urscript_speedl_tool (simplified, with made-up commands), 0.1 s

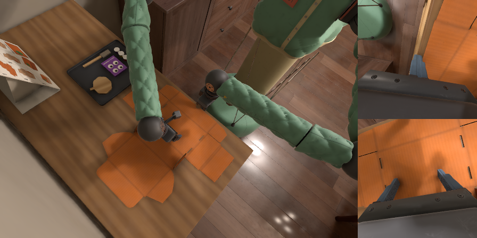R 56 848 356, 36 85 38, 73 0 -69, 100. L 214 854 467, 0 100 0, -67 0 -74, 0. Base. Camera 866, 10 90 42, 99 -11 0

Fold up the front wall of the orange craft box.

right: speedl(in_tool([0.000, 0.000, 0.000, 0.00, 0.00, 0.00]), a=5)
right: rq_move(24)
left: speedl(in_tool([0.000, 0.018, -0.017, 0.00, 0.00, 0.00]), a=5)
left: rq_move(254)
set_base([0.000, 0.000, 0.00])
